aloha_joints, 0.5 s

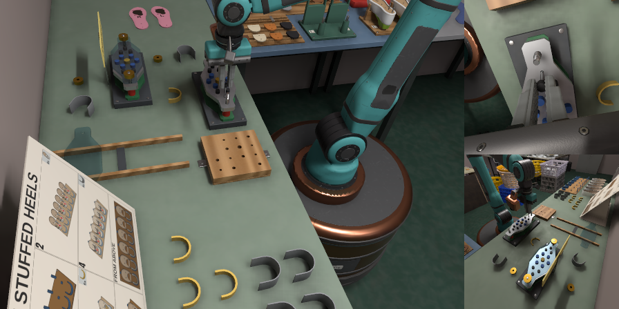R joints 38 -18 125 0 73 83, 377 -243 878, 0 0 -100, 86 -51 0, 11. Camera 1024 349 1512, -53 -44 -72, -70 72 7
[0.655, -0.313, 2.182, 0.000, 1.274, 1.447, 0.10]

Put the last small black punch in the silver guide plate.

[0.657, -0.295, 2.237, 0.000, 1.201, 1.445, 0.07]
